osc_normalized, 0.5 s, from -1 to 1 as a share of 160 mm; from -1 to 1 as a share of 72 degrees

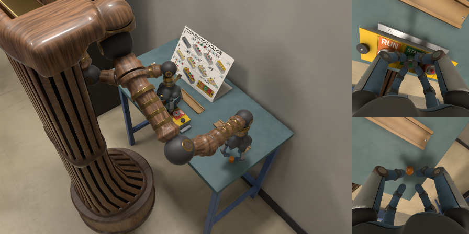R 425 -644 89, 0 0 -100, -41 -91 0, 46, tips 0 -33 179, 33 0 179, 0 33 179, -32 0 179. L 401 -176 78, -1 0 -100, 86 -50 -1, 37, tips 0 29 179, 28 -1 179, -4 -28 180, -28 1 179. Base. Camera -389 -1063 1458, 43 45 -78, 73 -68 1

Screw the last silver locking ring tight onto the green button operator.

[0.000, 0.000, 0.000, 0.000, 0.000, 0.000, 0.52, 0.000, 0.000, 0.000, 0.000, 0.000, 0.000, 0.000, 0.000, 0.000, 0.000, 0.000, 0.000, 0.000, 0.001, 0.061, 0.002, 0.000, 0.190, 0.49, 0.000, 0.050, 0.002, 0.065, -0.001, 0.006, 0.000, -0.068, 0.004, -0.066, -0.001, 0.004, 0.000, 0.000, 0.000]
